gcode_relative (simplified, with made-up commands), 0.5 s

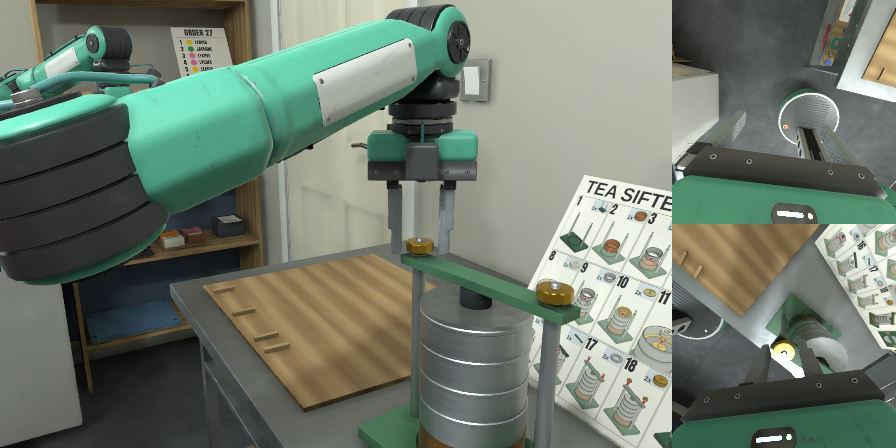R 544 -538 235, 1 1 -100, 79 -62 0, 40. L 389 308 275, 0 0 -100, 0 -100 0, 110. Base. Camera 164 -1005 419, 49 83 -26, 86 -51 -2

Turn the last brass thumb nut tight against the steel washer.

T1 G91 G1 X0.1 Y0.2 Z-0.2 A-0.5 B0.1 C59.9 S40.1
